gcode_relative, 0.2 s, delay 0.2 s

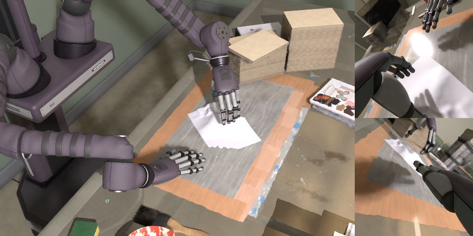R 690 -217 803, 9 24 -97, 32 91 26, 31, tips 61 118 83, 27 159 109, 4 170 117, -18 161 111, -41 133 100. L 705 103 865, 0 0 -100, -66 75 0, 111, tips 15 21 139, 21 -106 141, 4 -105 141, -12 -106 136, -28 -107 120. Camera 1140 -850 1748, -40 63 -66, 87 49 -6

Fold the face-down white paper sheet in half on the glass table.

T1 G91 G1 X0.0 Y0.0 Z0.0 A0.0 B0.0 C0.0 S31.3
T2 G91 G1 X9.5 Y-9.3 Z-2.8 A0.2 B0.0 C16.8 S111.1
